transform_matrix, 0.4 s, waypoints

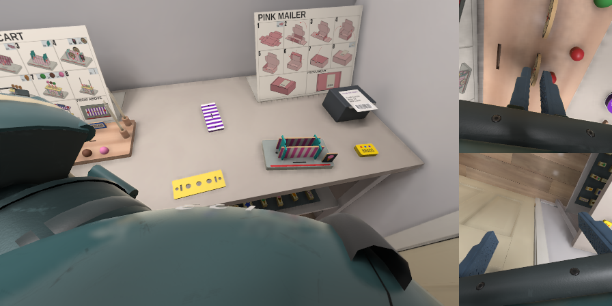R 331 -336 1143, 0 0 -100, 30 95 0, 110. L 104 747 858, 1 1 -100, -74 -67 -1, 15. Base. Head 31 53. Camera 93 38 1278, 52 31 -80, 51 -86 0
right matrix: -0.955 0.297 0.001 0.331 0.297 0.955 0.002 -0.336 0.000 0.002 -1.000 1.143; gripper: 0.110
left matrix: 0.673 -0.739 0.011 0.104 -0.739 -0.673 0.005 0.747 0.004 -0.012 -1.000 0.858; gripper: 0.015
base: 0.000 0.000 0.000
head: 0.535 0.920

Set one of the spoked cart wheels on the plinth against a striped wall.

right matrix: -0.955 0.296 0.001 0.331 0.296 0.955 0.000 -0.336 -0.001 0.000 -1.000 1.143
left matrix: 0.673 -0.740 0.012 0.103 -0.740 -0.673 0.005 0.747 0.004 -0.012 -1.000 0.856; gripper: 0.000
head: 0.534 0.918
